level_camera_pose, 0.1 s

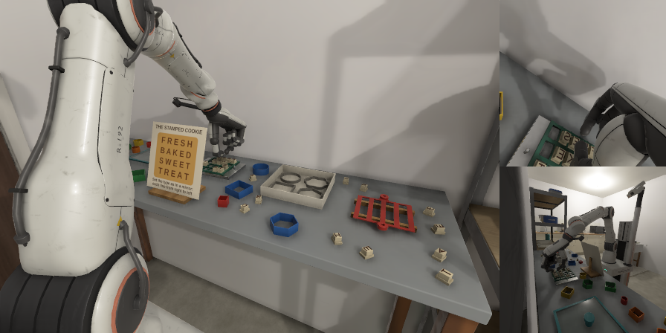R -98 331 875, 1 100 -6, 52 5 85, 3, tips 25 49 155, 26 83 157, 9 64 90, -14 60 80, -31 59 73. Base. Camera 1189, -1 39 92, 100 2 0
R475583469501600494552505585003t500500500i500500500m500500500r500500500l500500500 B500500500

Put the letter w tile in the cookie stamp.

R482577465500600495560504580007t500497500i499504500m500497510r500498507l501498506
